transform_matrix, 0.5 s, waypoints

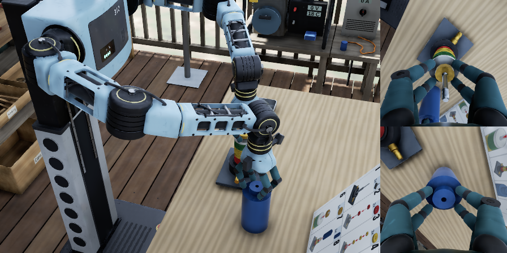R 584 -172 149, 0 0 -100, 90 -44 0, 37, tips 18 -26 131, 19 28 131, -19 28 131, -19 -28 131. L 501 21 157, 0 0 -100, 79 61 1, 27, tips 18 21 131, 19 -21 131, -19 -21 131, -19 21 131. Base. Camera 739 -1009 1017, -29 73 -62, 94 34 -4
right matrix: 0.440 0.898 -0.003 0.584 0.898 -0.440 0.002 -0.172 0.000 -0.003 -1.000 0.149; gripper: 0.037; thumb: 0.018 -0.026 0.131; index: 0.019 0.028 0.131; middle: -0.019 0.028 0.131; ring: -0.019 -0.028 0.131
left matrix: -0.613 0.790 0.003 0.501 0.790 0.613 0.004 0.021 0.001 0.005 -1.000 0.157; gripper: 0.027; thumb: 0.018 0.021 0.131; index: 0.019 -0.021 0.131; middle: -0.019 -0.021 0.131; ring: -0.019 0.021 0.131
base: 0.000 0.000 0.000

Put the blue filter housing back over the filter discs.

right matrix: 0.440 0.898 -0.001 0.584 0.898 -0.440 0.002 -0.172 0.001 -0.002 -1.000 0.144; gripper: 0.019; thumb: 0.018 -0.019 0.131; index: 0.019 0.017 0.131; middle: -0.019 0.018 0.131; ring: -0.019 -0.019 0.131
left matrix: -0.922 -0.388 -0.001 0.501 -0.388 0.922 0.003 0.021 0.000 0.004 -1.000 0.157; thumb: 0.019 0.022 0.131; index: 0.019 -0.022 0.131; ring: -0.019 0.022 0.131
